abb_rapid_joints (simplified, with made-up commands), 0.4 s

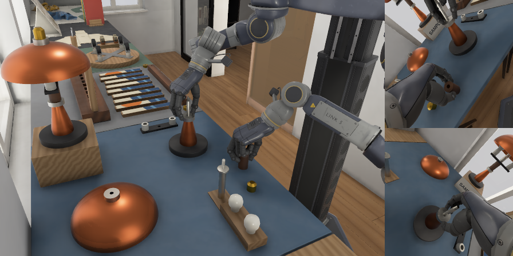R joints 80 65 -86 131 45 -83 51, 407 -249 901, 2 5 -100, 99 -11 2, 31, tips 15 23 124, 24 72 125, 6 65 125, -10 43 56, -22 42 51. L joints 27 48 -91 116 26 -78 40, 361 -45 818, 0 0 -100, -74 68 0, 23, tips 15 -28 124, 24 -65 125, 7 -66 125, -10 -40 63, -21 -39 57. Torso joints 511. Base. Camera 977 381 1348, -59 -63 -51, -73 69 0
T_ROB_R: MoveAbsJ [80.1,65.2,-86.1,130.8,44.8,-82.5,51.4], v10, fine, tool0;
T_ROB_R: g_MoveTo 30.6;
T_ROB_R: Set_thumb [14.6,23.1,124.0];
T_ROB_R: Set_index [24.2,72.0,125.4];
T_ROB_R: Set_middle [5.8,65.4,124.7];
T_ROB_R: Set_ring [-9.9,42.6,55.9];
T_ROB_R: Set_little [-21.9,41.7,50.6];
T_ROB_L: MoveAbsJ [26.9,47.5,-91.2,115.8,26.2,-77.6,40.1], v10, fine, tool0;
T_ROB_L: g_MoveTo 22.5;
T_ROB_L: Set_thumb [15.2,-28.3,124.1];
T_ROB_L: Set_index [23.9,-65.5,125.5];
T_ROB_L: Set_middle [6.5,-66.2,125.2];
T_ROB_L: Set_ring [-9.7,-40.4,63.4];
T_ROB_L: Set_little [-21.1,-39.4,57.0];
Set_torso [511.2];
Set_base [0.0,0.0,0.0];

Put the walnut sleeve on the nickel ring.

T_ROB_R: MoveAbsJ [80.3,64.9,-86.6,130.7,44.3,-82.2,51.3], v10, fine, tool0;
T_ROB_R: g_MoveTo 15.3;
T_ROB_R: Set_thumb [18.7,43.1,119.0];
T_ROB_R: Set_index [21.2,55.0,121.4];
T_ROB_R: Set_middle [6.1,62.7,124.0];
T_ROB_R: Set_ring [-10.3,41.9,56.2];
T_ROB_R: Set_little [-21.5,41.7,50.5];
T_ROB_L: g_MoveTo 7.0;
T_ROB_L: Set_thumb [16.8,-42.4,120.5];
T_ROB_L: Set_index [22.8,-57.1,123.5];
T_ROB_L: Set_middle [6.0,-59.6,122.4];
T_ROB_L: Set_ring [-9.7,-40.4,58.8];
T_ROB_L: Set_little [-20.8,-39.8,53.8];
Set_base [-0.1,0.1,0.0];
